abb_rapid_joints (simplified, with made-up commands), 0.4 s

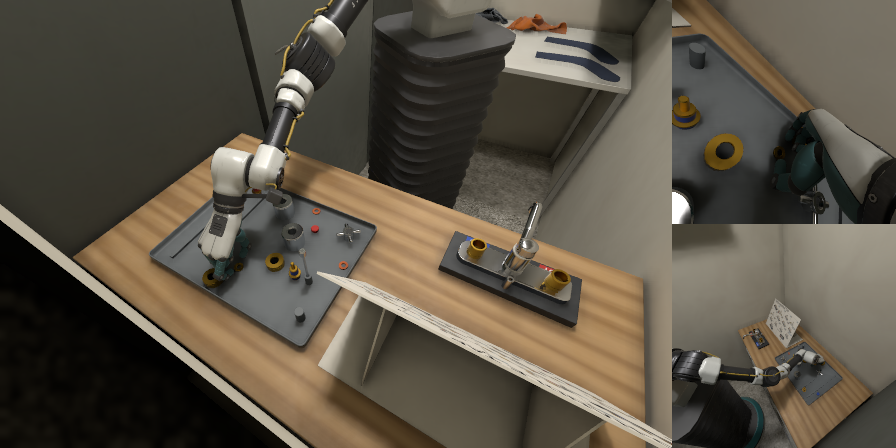R joints 14 51 47 41 -40 17, 371 -736 14, 0 0 -100, 72 -70 0, 19, tips 17 23 107, 17 71 108, 6 44 74, -10 40 66, -22 39 60. Torso joints 448. Base. Camera 808 -639 589, -61 20 -76, 36 93 -4
MoveAbsJ [13.7,51.0,46.7,40.8,-39.6,16.6], v10, fine, tool0;
g_MoveTo 19.3;
Set_thumb [16.8,23.1,106.5];
Set_index [17.0,70.9,108.0];
Set_middle [6.3,43.7,74.1];
Set_ring [-9.8,40.3,65.9];
Set_little [-21.7,38.8,59.5];
Set_torso [447.8];
Set_base [0.0,0.0,0.0];

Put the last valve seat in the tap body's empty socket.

MoveAbsJ [16.8,49.4,41.9,40.7,-37.7,13.0], v50, fine, tool0;
Set_thumb [16.8,22.9,106.5];
Set_index [17.1,71.0,108.0];
Set_middle [6.3,43.7,74.2];
Set_ring [-9.9,40.2,65.9];
Set_little [-21.4,38.8,59.5];
Set_base [-0.1,0.0,0.0];
